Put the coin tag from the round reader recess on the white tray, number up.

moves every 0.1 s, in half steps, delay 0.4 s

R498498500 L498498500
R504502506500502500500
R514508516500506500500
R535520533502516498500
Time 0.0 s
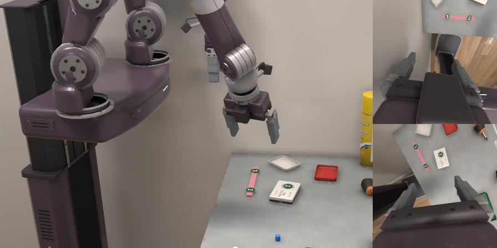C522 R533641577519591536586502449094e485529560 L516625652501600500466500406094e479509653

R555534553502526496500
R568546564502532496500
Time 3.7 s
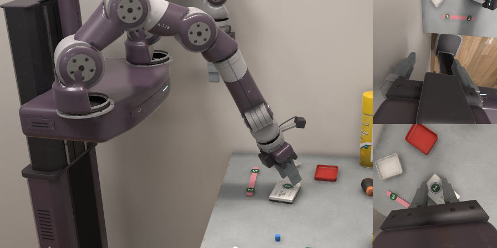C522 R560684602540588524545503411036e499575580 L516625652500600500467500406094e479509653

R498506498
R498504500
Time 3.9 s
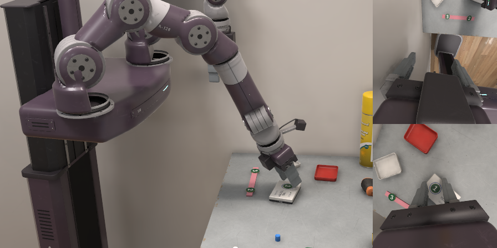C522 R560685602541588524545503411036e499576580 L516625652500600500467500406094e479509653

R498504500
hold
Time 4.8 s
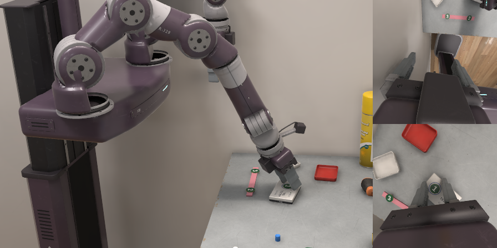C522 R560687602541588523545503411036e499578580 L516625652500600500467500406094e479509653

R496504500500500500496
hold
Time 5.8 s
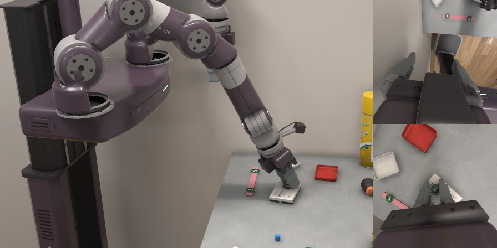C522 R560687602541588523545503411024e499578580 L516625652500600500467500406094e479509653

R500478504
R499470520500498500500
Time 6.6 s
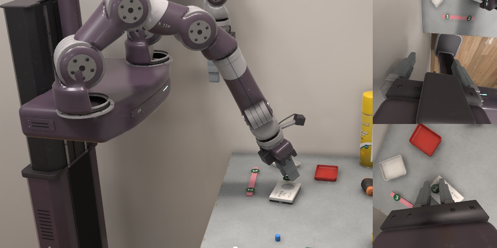C522 R560681606541588524546503411024e499573582 L516625652500600500467500406094e479509653

R504512592502482496500
R504522580502486496500
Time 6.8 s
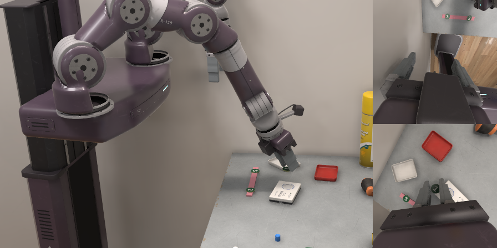C522 R561679614540588526550503414024e500570587 L516625652500600500467500406094e479509653

R506528560502492496500
R505526534500496498500
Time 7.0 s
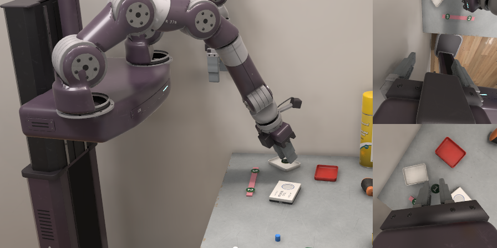C522 R561678624539588527555501417024e502570593 L516625652500600500467500406094e479509653

R502518514
R500508504
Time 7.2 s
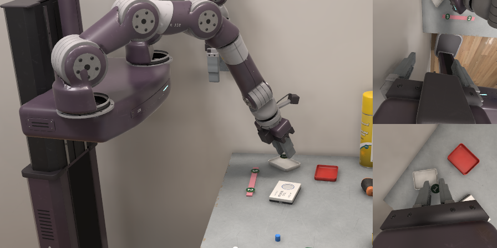C522 R562679634538588529560501420024e503572599 L516625652500600500467500406094e479509653

hold
hold
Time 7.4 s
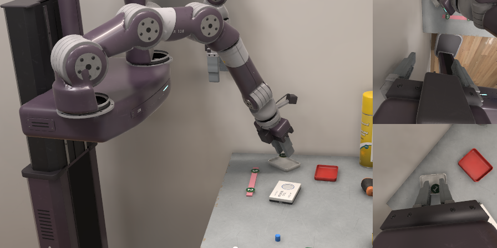C522 R562682641538587531563500422024e503576603 L516625652500600500467500406094e479509653

hold
hold
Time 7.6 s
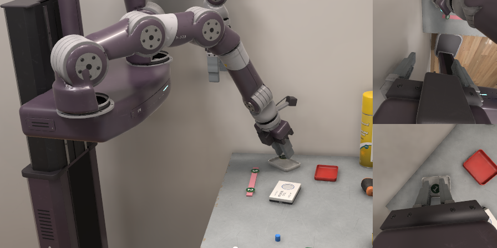C522 R563685642538587531564500423024e504579604 L516625652500600500467500406094e479509653

R498504498
R498508498
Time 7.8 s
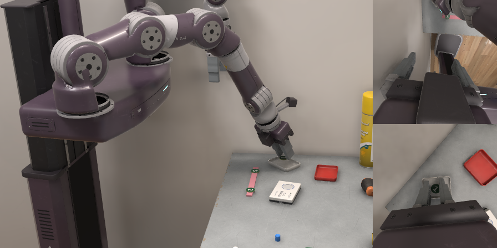C522 R563685643538587531564500423024e504579604 L516625652500600500467500406094e479509653

R498510498
R498508498
R498508498
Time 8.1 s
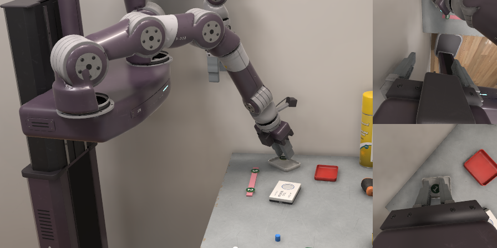C522 R563685643538587531563500423024e504579604 L516625652500600500467500406094e479509653

R500508500
R498510500
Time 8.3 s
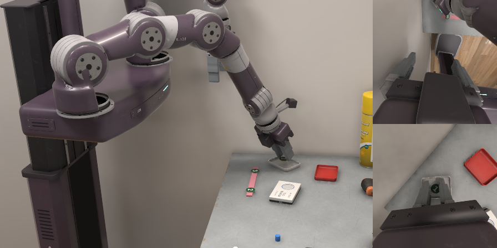C522 R563686643538587531563500423024e504580604 L516625652500600500467500406094e479509653

R498510498
R498508498
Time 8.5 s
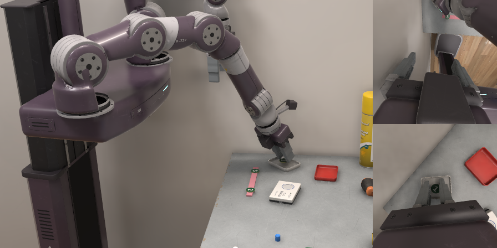C522 R563687643538587531563500423024e504581604 L516625652500600500467500406094e479509653

R498508498
R498498498
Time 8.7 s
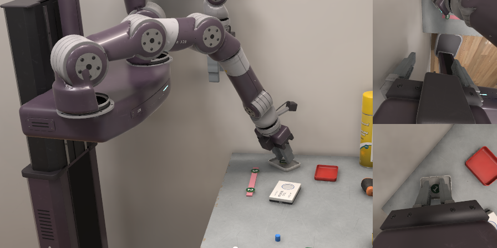C522 R563688643538587531563500423024e504583604 L516625652500600500467500406094e479509653

hold
hold
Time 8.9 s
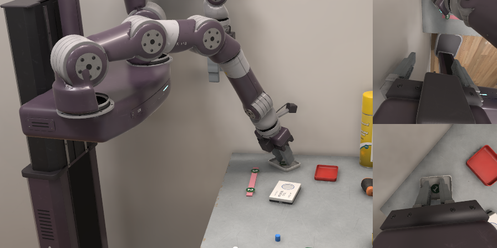C522 R563690643538587531563500423024e504584604 L516625652500600500467500406094e479509653

hold
hold
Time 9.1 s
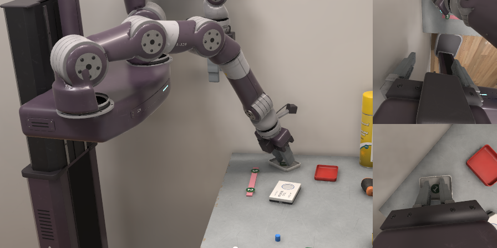C522 R563690643538587531563500423024e504584604 L516625652500600500467500406094e479509653

hold
R496498500500500500510
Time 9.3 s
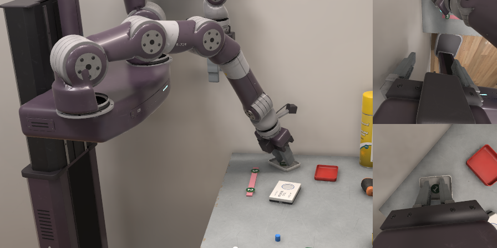C522 R563690643538587531563500423024e504584604 L516625652500600500467500406094e479509653

R496498500500500500506
hold
R498498498
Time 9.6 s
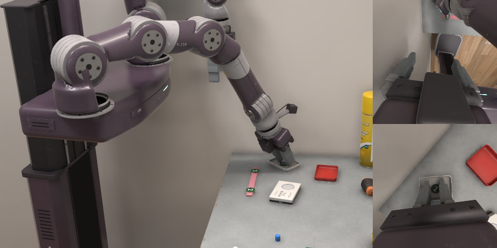C522 R563690643538587531563500423024e504584604 L516625652500600500467500406094e479509653

R498496498
R498488498
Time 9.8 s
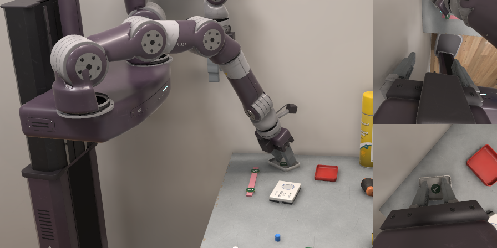C522 R563690643538587531563500423034e504584604 L516625652500600500467500406094e479509653

R496476498
R490458494
R484442490
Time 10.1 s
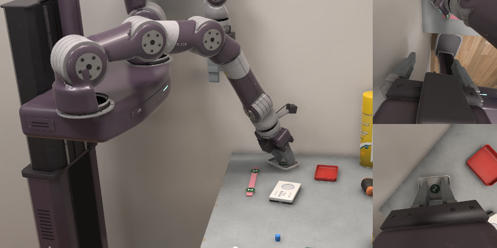C522 R563690643538587531563500423030e504584604 L516625652500600500467500406094e479509653

R474430485
R463428477
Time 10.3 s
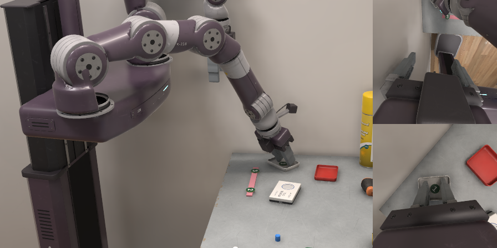C522 R563689643538587531563500423030e504583604 L516625652500600500467500406094e479509653

R457428473
R455436473
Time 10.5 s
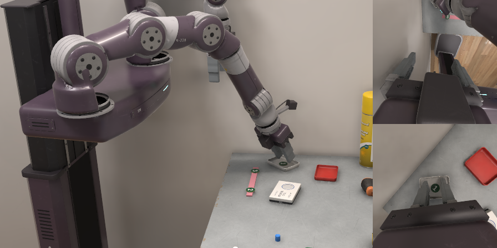C522 R562686642538587531563500423030e504580604 L516625652500600500467500406094e479509653

R465456479
R478478487
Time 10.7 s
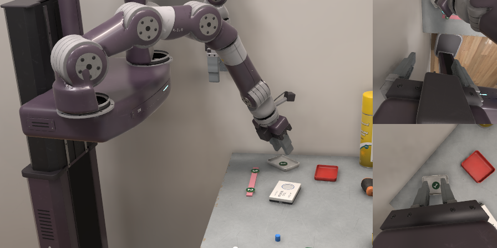C522 R561679641538587531563500423030e502573603 L516625652500600500467500406094e479509653

hold
hold
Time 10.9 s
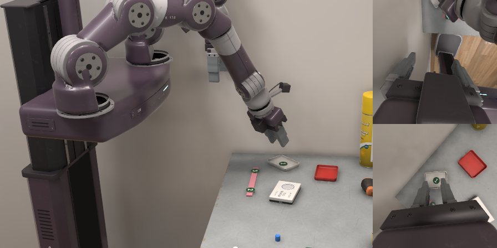C522 R557671639539587531563500423030e498565601 L516625652500600500467500406094e479509653

hold
hold
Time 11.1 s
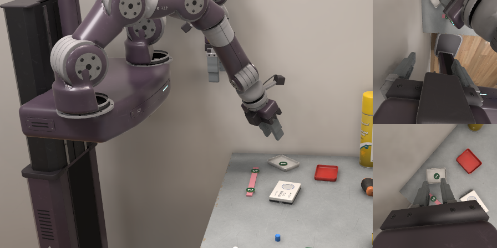C522 R553666637539587531563500423030e494560599 L516625652500600500467500406094e479509653

hold
hold
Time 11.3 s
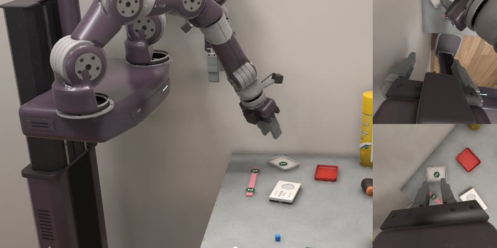C522 R552665636538587531563500423030e494559598 L516625652500600500467500406094e479509653

R498498498
hold
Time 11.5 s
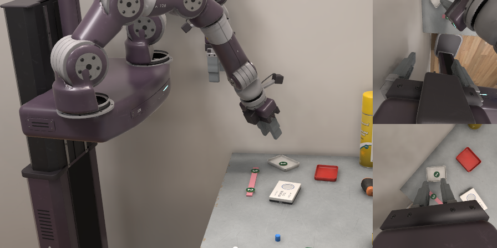C522 R552665636538587531563500423030e494559598 L516625652500600500467500406094e479509653

hold
hold
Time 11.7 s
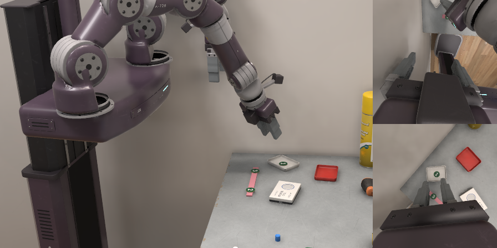C522 R552665636538587531563500423030e494559598 L516625652500600500467500406094e479509653

hold
hold
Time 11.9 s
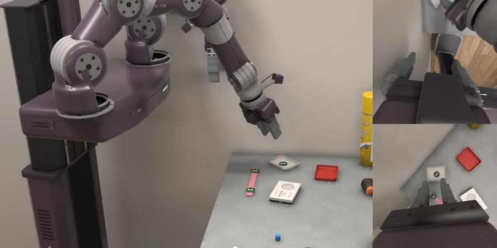C522 R552665636538587531563500423030e494559598 L516625652500600500467500406094e479509653

hold
hold
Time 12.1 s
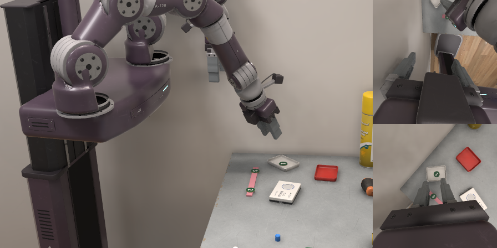C522 R552665636538587531563500423030e494559598 L516625652500600500467500406094e479509653

done
